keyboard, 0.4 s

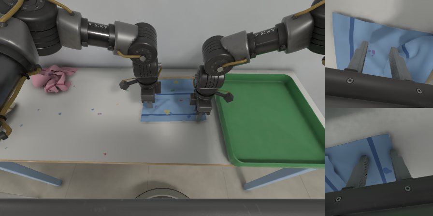R 147 550 358, 0 100 0, -2 0 -100, 40. L -50 525 406, 0 99 11, 2 -11 99, 39. Base. Head 0 55. Camera 564, 0 82 57, 100 0 0

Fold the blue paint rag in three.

L> d2 f2 w41 i6 x11
